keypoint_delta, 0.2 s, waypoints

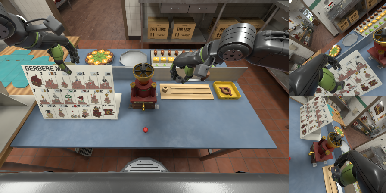R 143 346 339, 7 100 7, -71 0 71, 19, tips 16 29 124, 24 63 125, 6 63 125, -10 43 56, -22 42 51. L -265 275 335, 0 100 0, -1 0 -100, 43, tips 15 -18 124, 24 -75 126, 6 -76 125, -10 -40 66, -22 -39 59. Base. Head 0 54. Camera 617, 0 81 58, 100 0 0

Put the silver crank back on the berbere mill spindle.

R458469516492500513514500493t503531488i496484494m499487493r500499500l500500500 L500500500500500495500500504t501501500i500500500m500500500r500500500l500500500 B500500500
